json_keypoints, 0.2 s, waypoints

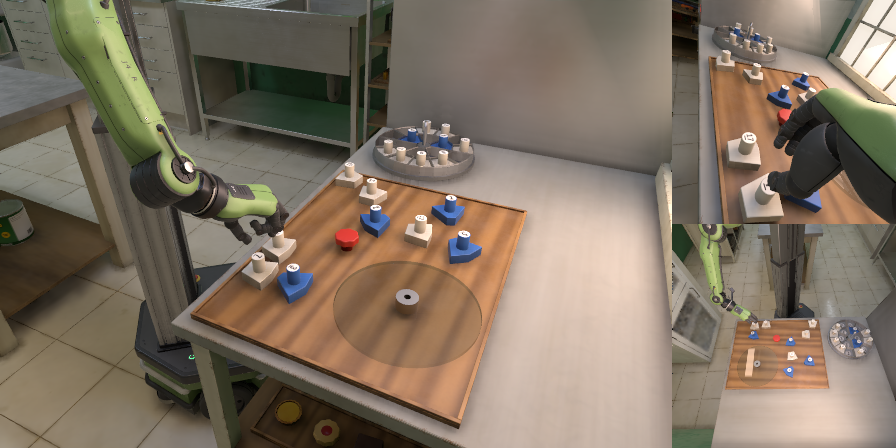R 148 -527 106, 10 26 -96, 96 24 16, 27, tips 15 26 124, 24 68 125, 7 68 126, -10 40 66. Base. Camera 125 -1205 568, 19 81 -56, 97 -23 -1
{"arm": {"points": [136.4, -558.6, 221.1, 125.6, -532.5, 102.1, 170.8, -521.2, 109.8], "thumb": [14.7, 25.8, 123.9], "index": [24.1, 67.8, 125.2], "middle": [6.7, 68.3, 125.5], "ring": [-9.9, 40.2, 65.8]}, "base": [0.0, 0.0, 0.000]}

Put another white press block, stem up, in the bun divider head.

{"arm": {"points": [138.4, -557.5, 222.0, 127.6, -531.6, 103.0, 172.4, -520.5, 110.6], "thumb": [14.8, 26.6, 124.0], "index": [24.0, 67.9, 125.2], "middle": [6.7, 67.9, 125.5], "ring": [-10.2, 40.0, 65.4]}, "base": [0.0, 0.0, -0.013]}
